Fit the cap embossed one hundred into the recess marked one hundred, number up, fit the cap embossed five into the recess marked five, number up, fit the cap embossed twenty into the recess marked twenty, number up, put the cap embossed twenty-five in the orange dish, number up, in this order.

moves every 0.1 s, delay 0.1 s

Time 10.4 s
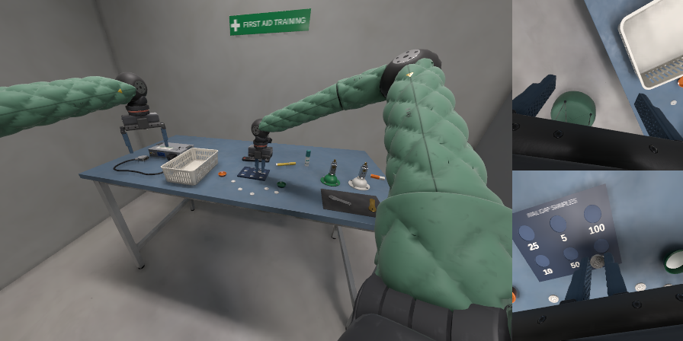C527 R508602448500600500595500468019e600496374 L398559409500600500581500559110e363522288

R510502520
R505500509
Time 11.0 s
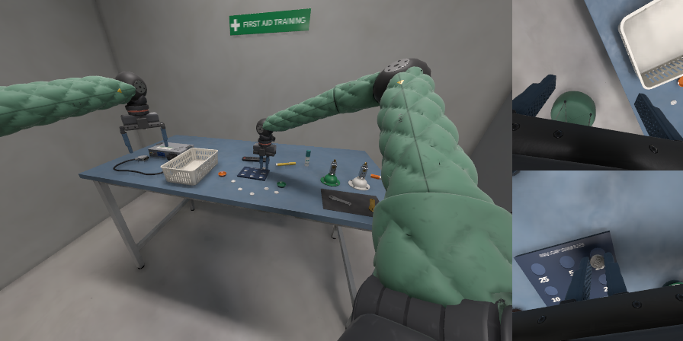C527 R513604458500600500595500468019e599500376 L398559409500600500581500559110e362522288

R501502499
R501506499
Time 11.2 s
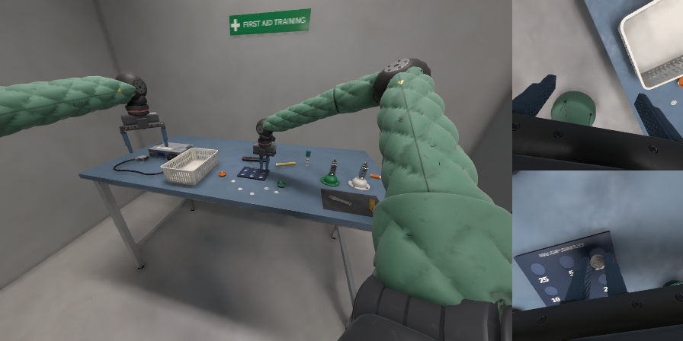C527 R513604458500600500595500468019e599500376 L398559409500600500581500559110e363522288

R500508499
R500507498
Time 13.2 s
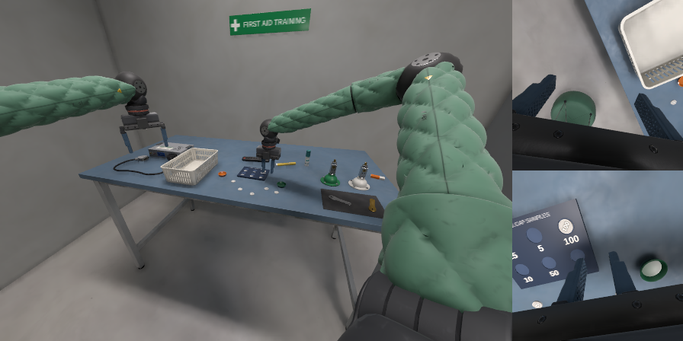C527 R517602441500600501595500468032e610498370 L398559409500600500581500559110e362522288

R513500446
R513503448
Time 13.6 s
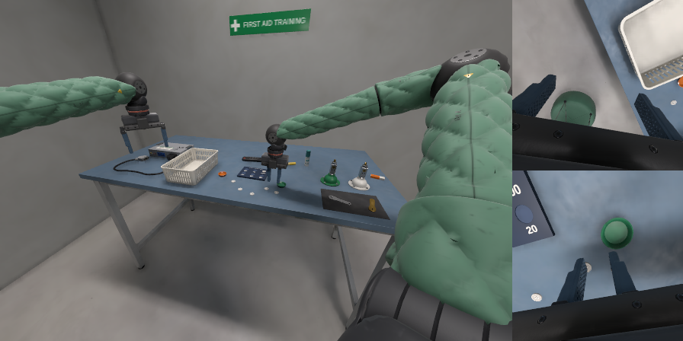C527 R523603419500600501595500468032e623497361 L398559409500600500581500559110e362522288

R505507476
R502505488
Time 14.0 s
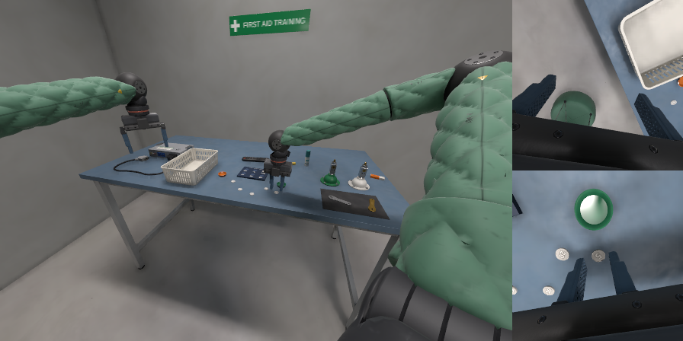C527 R525606411500600500595500468032e628499358 L398559410500600500581500559110e362522289

hold
hold
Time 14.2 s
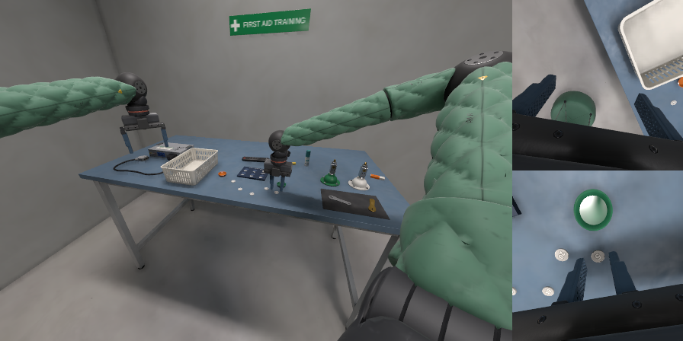C527 R525606411500600500595500467032e628499357 L398559410500600500581500559110e363522289

R500498498
R500501498
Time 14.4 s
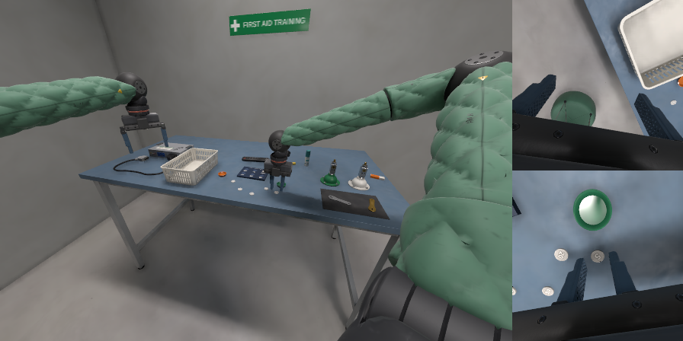C527 R525606411500600500595500467032e628499358 L398559409500600500581500559110e362522289

R500506498
R500509498
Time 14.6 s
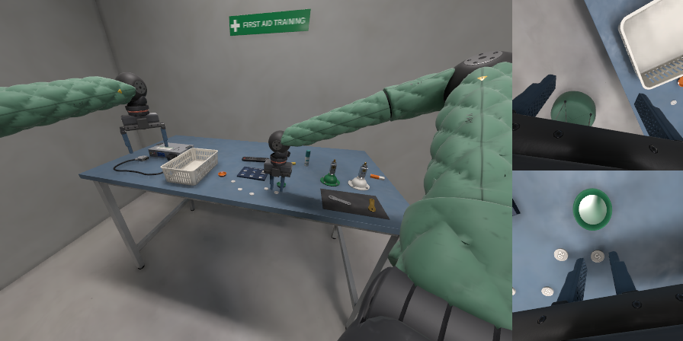C527 R525607411500600500595500468032e628499358 L398559409500600500581500559110e362522289

R501508499
R501505499
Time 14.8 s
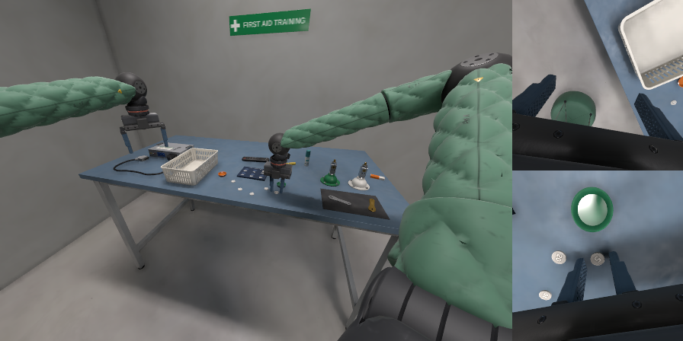C527 R525609411500600500595500468032e628499358 L398559410500600500581500559110e362522289

hold
hold
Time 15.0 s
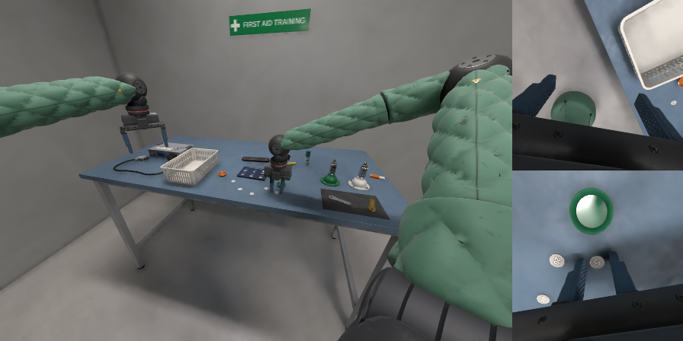C527 R525610411500600500595500468032e628500359 L398559409500600500581500559110e362522288

R500498498500500500484
hold
hold
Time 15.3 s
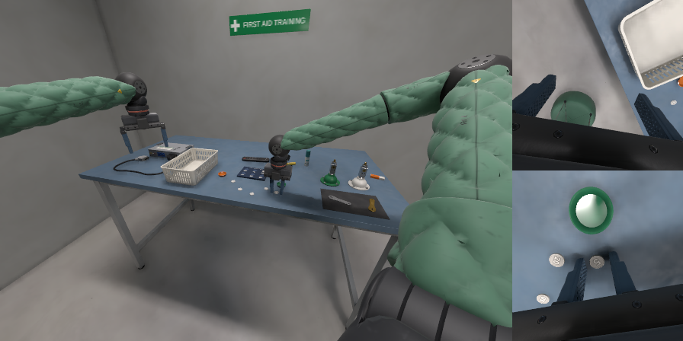C527 R525610411500600500595500468032e628500359 L398559409500600500581500559110e362522289

R500498499
hold
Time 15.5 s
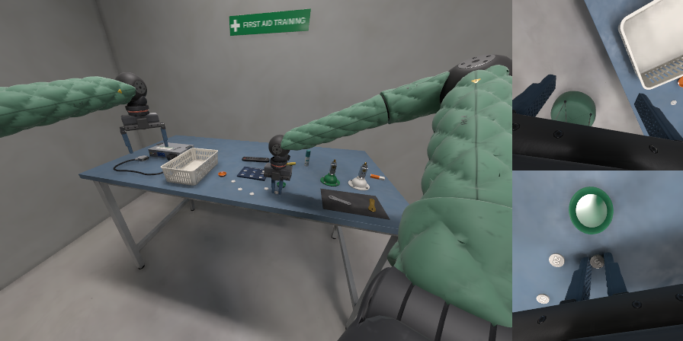C527 R525610411500600500595500468019e628500359 L398559409500600500581500559110e362522289

hold
R499490500501500500496
R497482503
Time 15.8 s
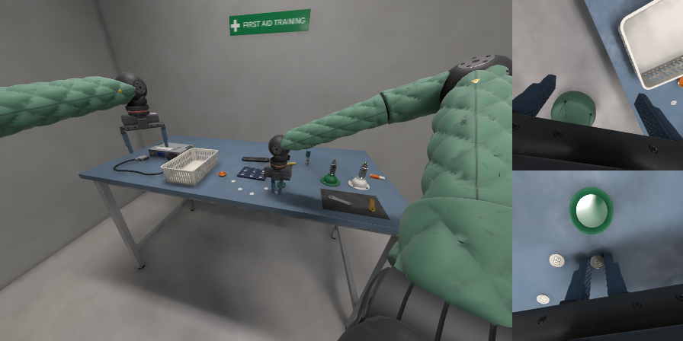C527 R525610411500600500595500468019e627500359 L398559409500600500581500559110e362522289

R492477516500500500500
R486479530
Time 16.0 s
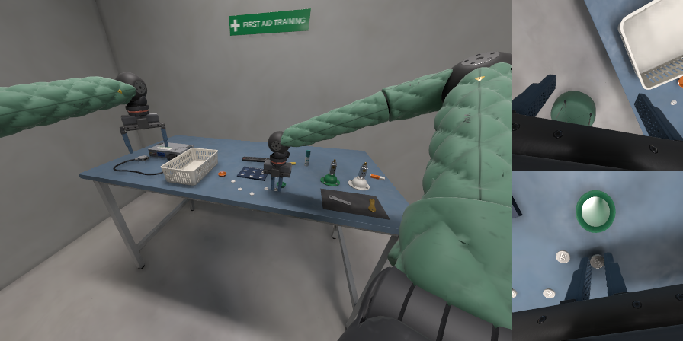C527 R524606413500600501595500468019e627499358 L398559409500600500581500559110e362522289

R480486540
R478493545
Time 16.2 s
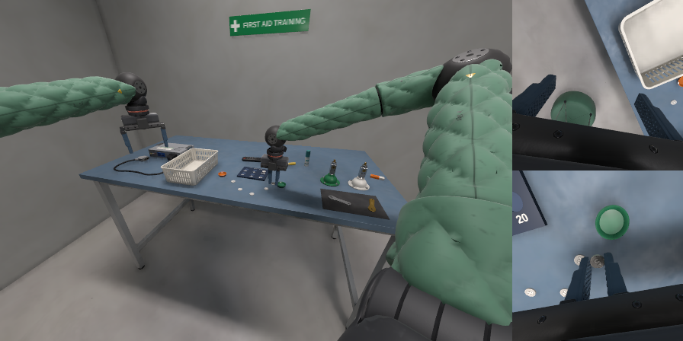C527 R521602421500600500595500468019e623497361 L398559410500600500581500559110e362522289

R478497546
R478497546
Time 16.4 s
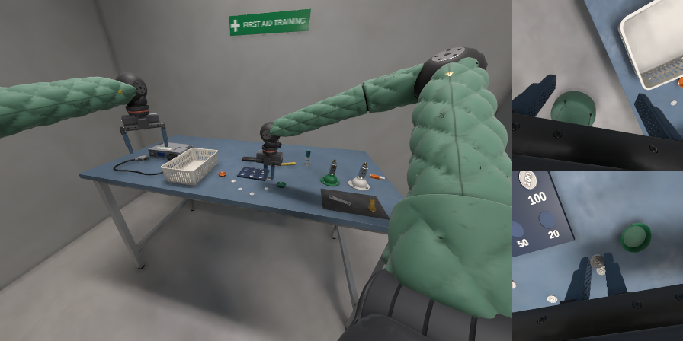C527 R516602430500600499595499467019e616496365 L398559410500600500581500559110e363522289

R478497546
R478498546
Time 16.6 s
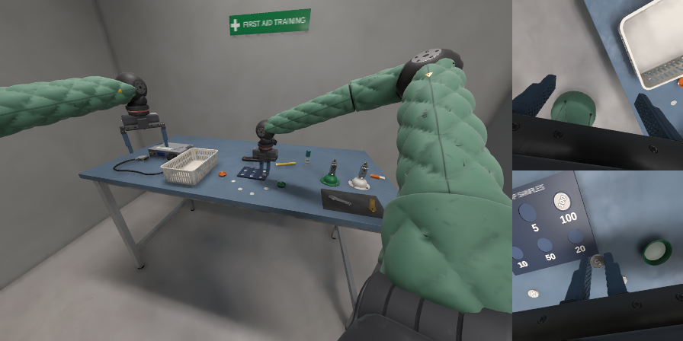C527 R512601440500600499595499468019e608496369 L398559409500600500581500559110e363522288

R478500545
R480502542
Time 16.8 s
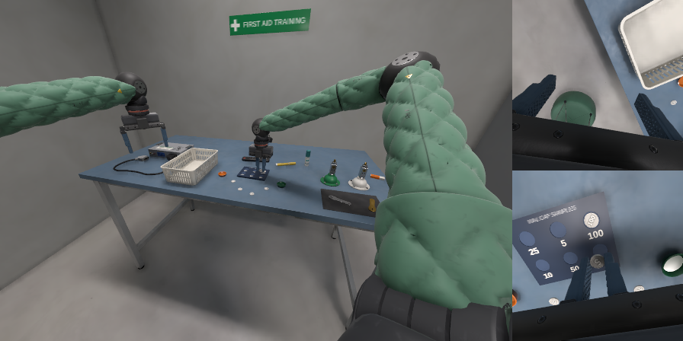C527 R507602450500600499595500468019e600497374 L398559409500600500581500559110e362522288

R485503531
R491503519
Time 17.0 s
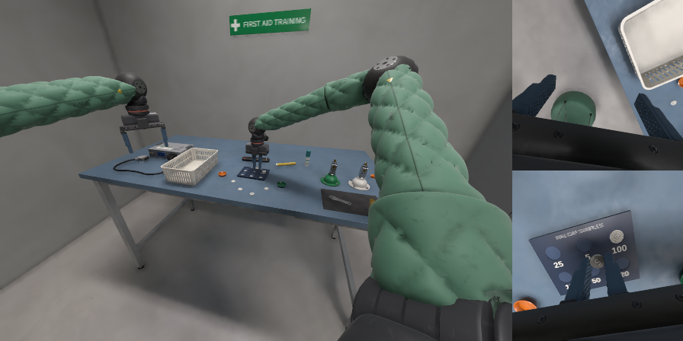C527 R503603458500600499595500468019e593498378 L398559409500600500581500559110e363522288

R497501508
hold
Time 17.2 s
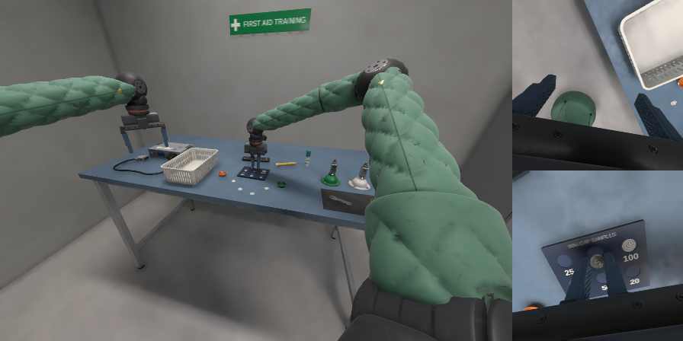C527 R501604462500600500595500468019e589499380 L398559409500600500581500559110e363522288

R500497498
hold
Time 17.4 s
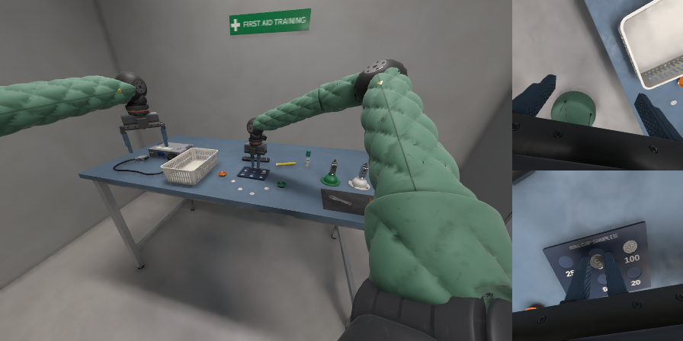C527 R501604462500600500595500468019e588500380 L398559409500600500581500559110e363522288

R500499499
R500503499
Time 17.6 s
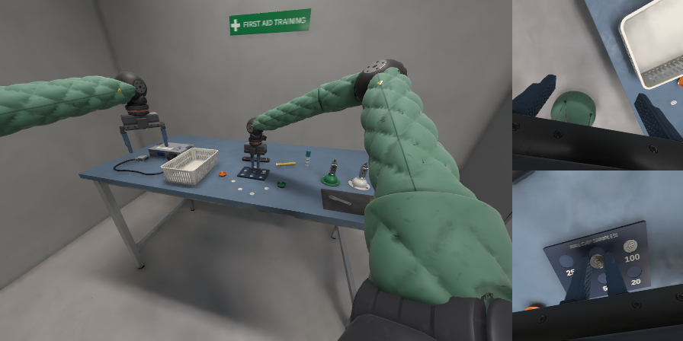C527 R501604462500600500595500468019e588500381 L398559409500600500581500559110e363522288

R500506499
R500507499
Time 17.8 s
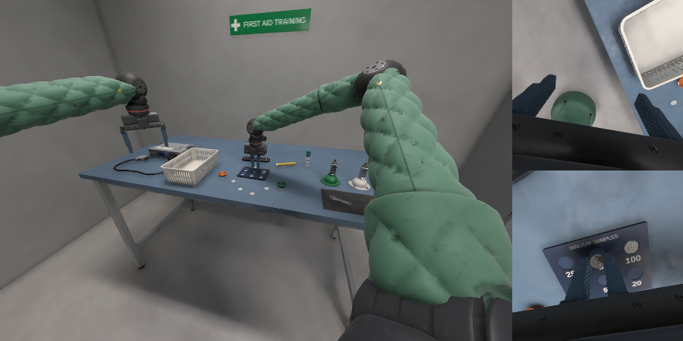C527 R501605462500600500595500468019e588500381 L398559409500600500581500559110e363522288

R500507499
R500505499
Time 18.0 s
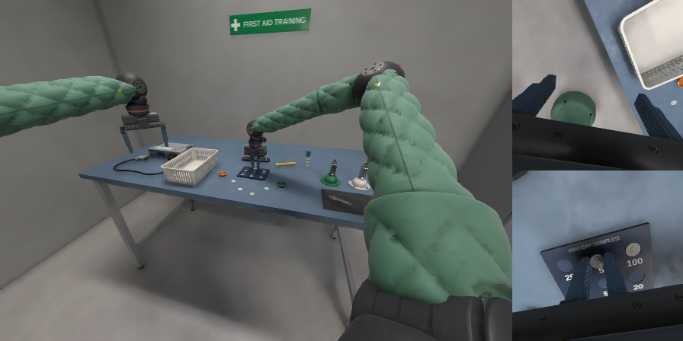C527 R501607462500600500595500468019e588501381 L398559409500600500581500559110e363522288

R500502499
hold
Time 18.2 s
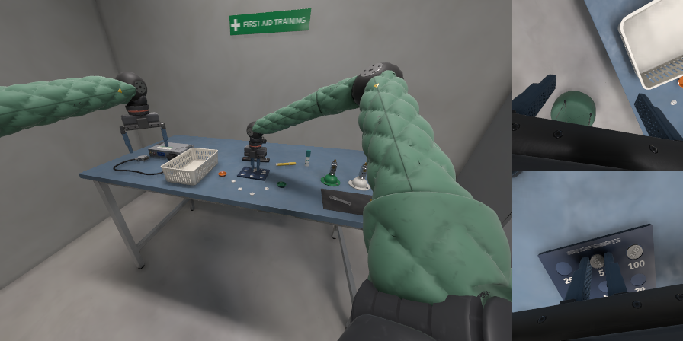C527 R501608462500600500595500468019e587501382 L398559409500600500581500559110e363522288

hold
R500498498500500500510
R500498498500500500507
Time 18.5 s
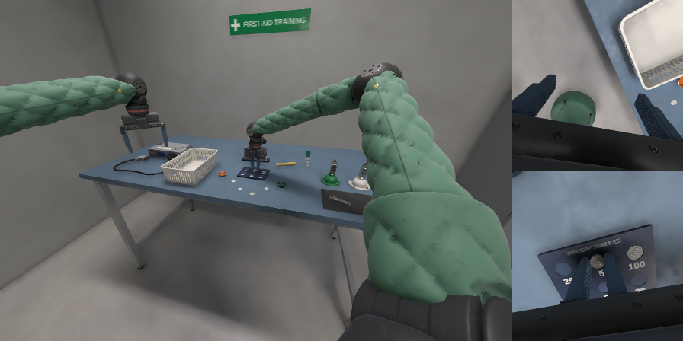C527 R501608462500600500595500468019e587502382 L398559409500600500581500559110e363522288

hold
R500498499
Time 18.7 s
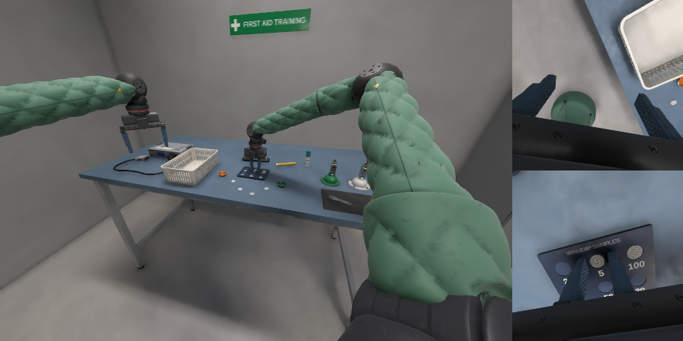C527 R501608462500600500595500468028e587502382 L398559409500600500581500559110e363522288

hold
hold
R501491497
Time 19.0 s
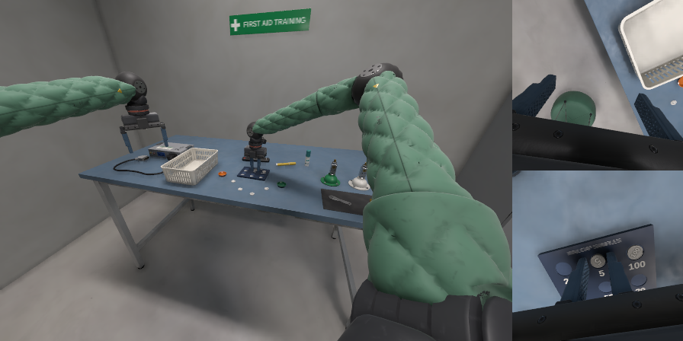C527 R501608462500600500595500468026e587502382 L398559409500600500581500559110e363522288

R502484492500500500506
R506481477e506491493
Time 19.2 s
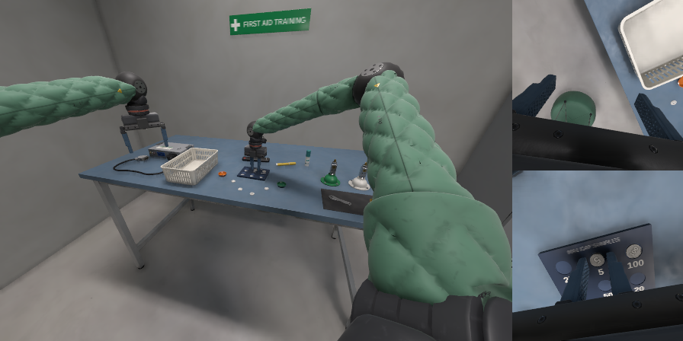C527 R501607461500600500595500468026e588501381 L398559409500600500581500559110e363522288

R511483462e516489488
R514488454
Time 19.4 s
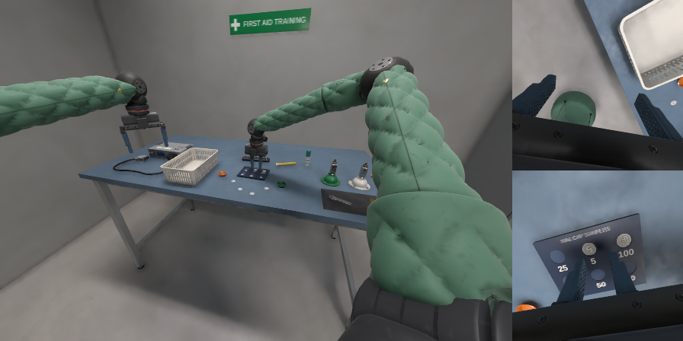C527 R503603456500600500595500468032e591498379 L398559409500600500581500559110e363522288

R515494449
R515498449 L500499499
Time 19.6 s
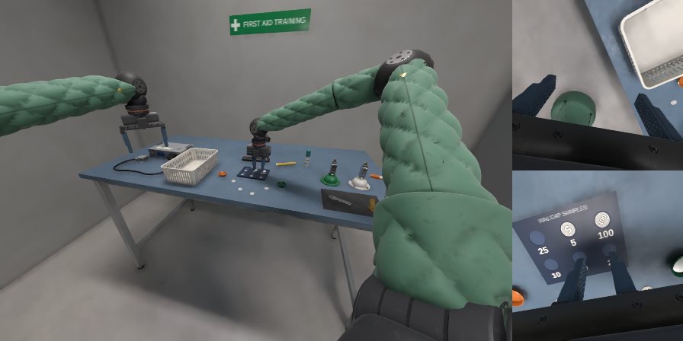C527 R506601447499600500595501468032e597496375 L398558409500600500581500559110e363522288

R515500449
R514503452
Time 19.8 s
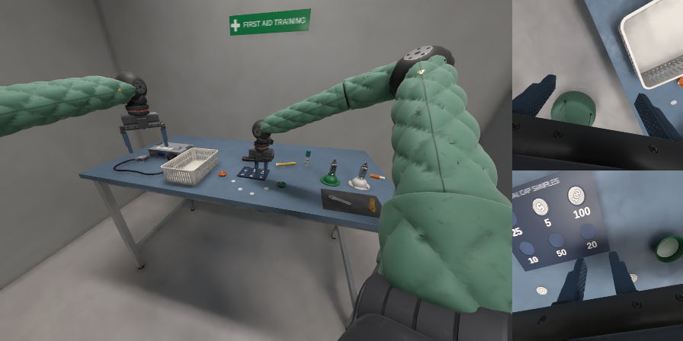C527 R509601436499600500595501468032e604494371 L398559409500600500581500559110e363522288

R513506454
R510508466
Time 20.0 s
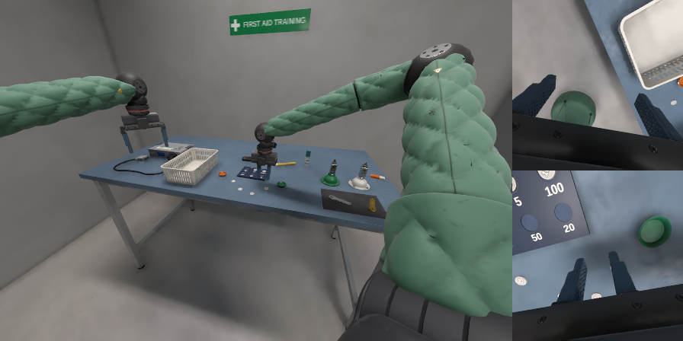C527 R512603426500600500595501468032e610494367 L398559409500600500581500559110e363522288

R506508478
R503504489
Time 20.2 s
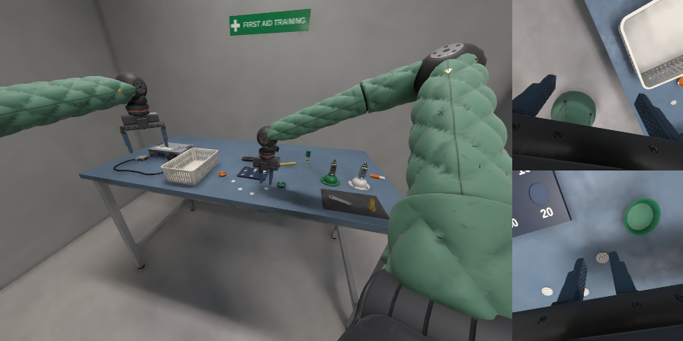C527 R514605420500600500595501468032e614494365 L398559409500600500581500559110e362522289

R501500496
hold
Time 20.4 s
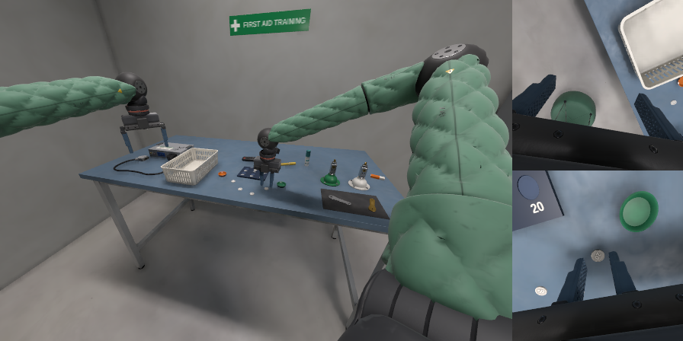C527 R514606419500600500595500467032e615495365 L398559410500600500581500559110e363522289

hold
R500504498
R500509499
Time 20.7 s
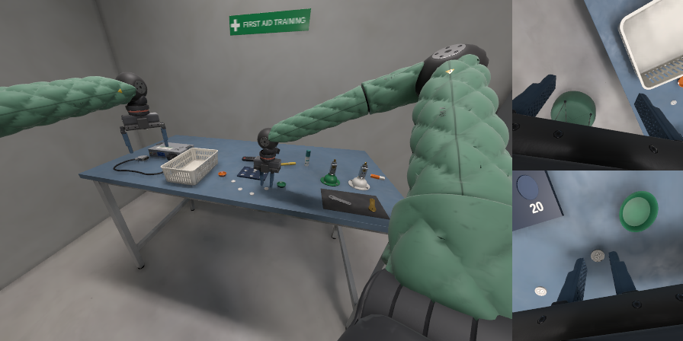C527 R514606419500600500595500468032e615495364 L398559409500600500581500559110e363522288

R500510499
R500507499
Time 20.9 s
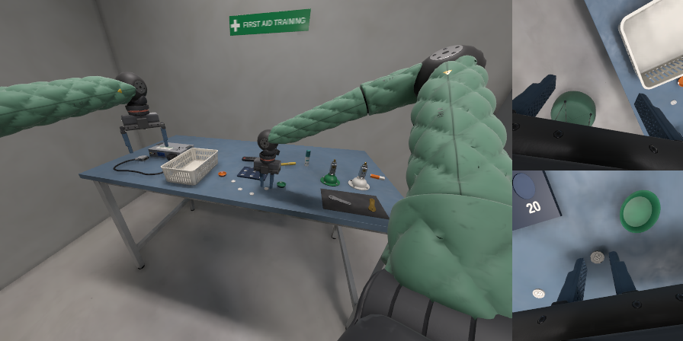C527 R514608419500600500595500468032e615495365 L398559409500600500581500559110e362522289

R500503498
R500499498501500500500
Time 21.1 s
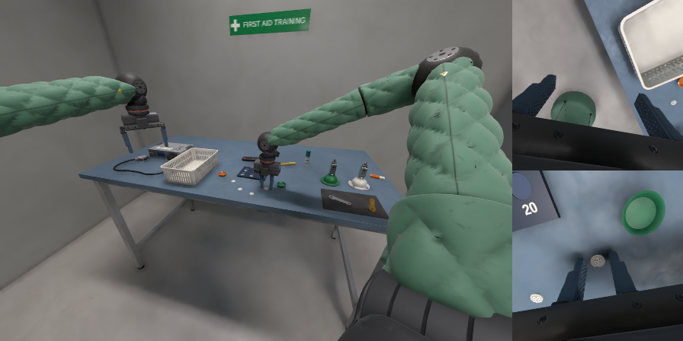C527 R514610419500600500595500468032e614496366 L398559409500600500581500559110e363522288

hold
R500498499500500500484
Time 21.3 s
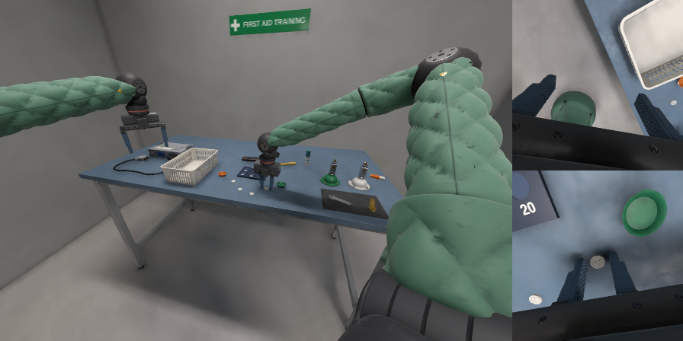C527 R514610419500600500595500468032e614496366 L398559409500600500581500559110e362522288

hold
hold
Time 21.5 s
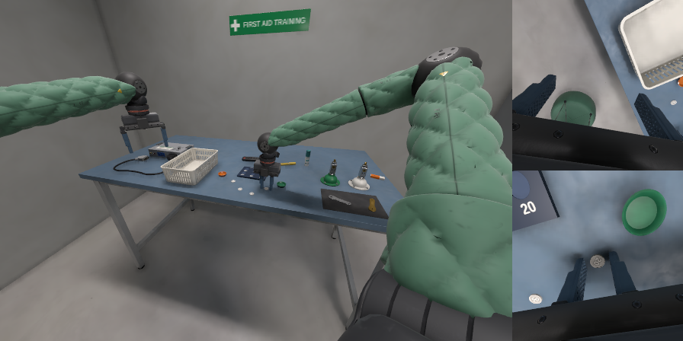C527 R514610419500600500595500468032e614496366 L398559409500600500581500559110e362522288

hold
hold
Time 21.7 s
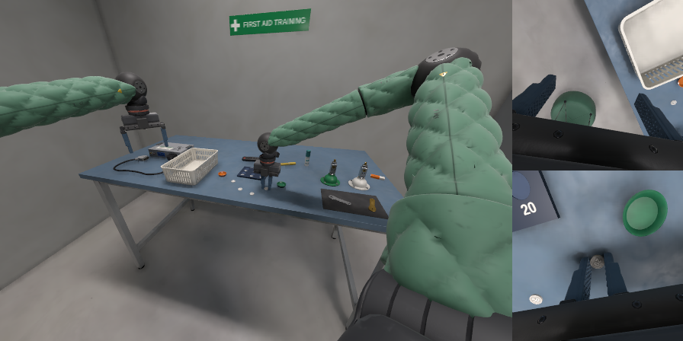C527 R514610419500600500595500468019e614496366 L398559409500600500581500559110e363522288

hold
R500498498501500500496
R500497499
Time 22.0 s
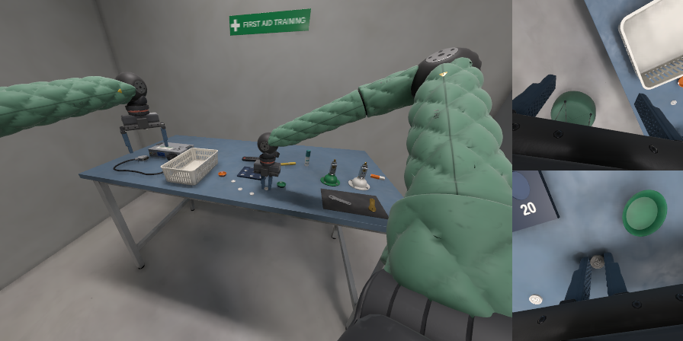C527 R514610419500600500595500468019e614496366 L398559409500600500581500559110e363522288

R500488501
R499480506
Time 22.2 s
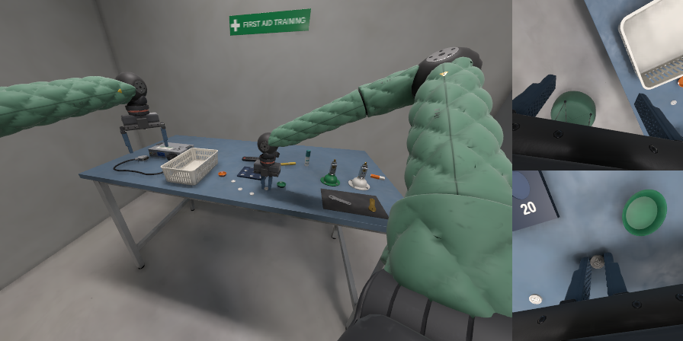C527 R514610419500600501595500468019e614496366 L398559409500600500581500559110e363522288

R496477523
R493480541
